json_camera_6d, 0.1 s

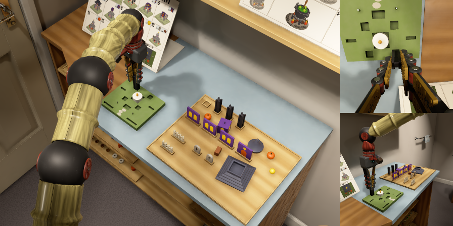R -128 -136 1641, -1 59 81, -76 -53 38, 17. Base. Camera 1305, 0 -61 -80
{"arm": {"position": [-0.128, -0.136, 1.641], "rotation": [-0.651, 0.612, -0.448, -0.759, -0.531, 0.377], "gripper": 0.017}, "base": [0.000, 0.000, 0.000]}

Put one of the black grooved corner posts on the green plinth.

{"arm": {"position": [-0.128, -0.132, 1.646], "rotation": [-0.652, 0.612, -0.449, -0.759, -0.533, 0.376], "gripper": 0.013}, "base": [0.000, 0.000, 0.000]}
